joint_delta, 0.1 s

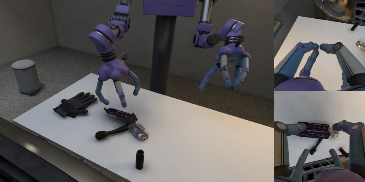R joints 51 7 48 60 -120 23, 759 -269 143, 5 26 -97, 96 26 12, 111, tips 0 -65 179, 65 0 179, 0 65 179, -65 0 179. L joints 25 -6 93 26 -78 143, 804 174 251, 78 -16 -60, 25 -80 54, 10, tips 0 15 179, 15 0 179, 0 -15 179, -140 0 161. Camera 1471 -210 623, -85 1 -53, -1 100 4

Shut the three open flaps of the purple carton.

R521489436447558507501t500500500i500500499m500500499r500500499 L477492501465579498501t500499500i500500500m500500500r500500500
